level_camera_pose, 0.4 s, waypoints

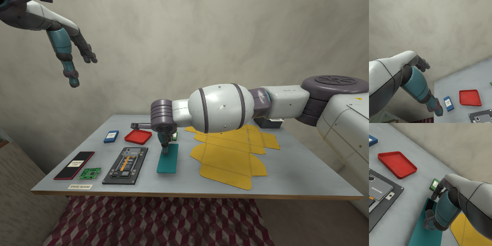R -84 407 445, 0 100 -3, 2 3 100, 22, tips 24 28 135, 25 85 136, 9 56 79. L -321 56 423, -7 94 34, 13 35 -93, 119, tips 22 14 152, 30 -130 154, 6 -130 154. Base. Camera 1246, 0 52 85, 100 0 0
R479602361500600497502503600022t500500500i500500500m500500500 L420514356493594534513535407119t500500500i500500500m500500500 B500500500

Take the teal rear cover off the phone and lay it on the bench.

R484609362500600497502503600006t500511495i502488495
